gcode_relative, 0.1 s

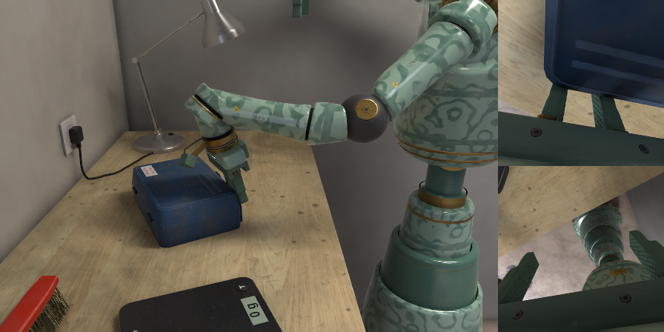R 404 81 417, 0 0 -100, 0 -100 0, 110. L 474 403 61, -21 -18 -96, 67 -74 0, 28. Camera 216 1191 475, 26 -88 -39, -96 -28 -1

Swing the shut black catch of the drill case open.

T1 G91 G1 X-0.1 Y0.0 Z0.0
T2 G91 G1 X-0.8 Y-1.1 Z-0.2 A-2.1 B2.2 C0.0 S0.0
